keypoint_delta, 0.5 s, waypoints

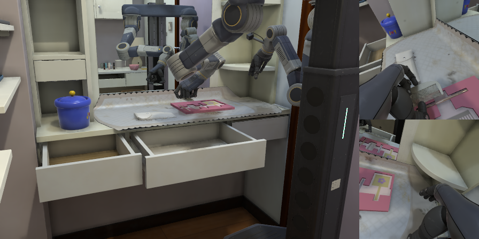R 358 199 1524, -22 98 2, 1 -1 100, 96, tips 15 -12 123, 21 106 124, 4 106 125, -13 107 122, -28 104 102. L 28 313 1495, -13 93 35, 92 -2 40, 24, tips 16 -20 107, 17 -72 108, 6 -45 63, -10 -43 56, -22 -42 51. Base. Camera 1143, 0 27 96, 100 0 0

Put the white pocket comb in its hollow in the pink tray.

R500500500 L548521586483514446511508459t501487496i502512496m500500500r500500500l501500500 B500500500
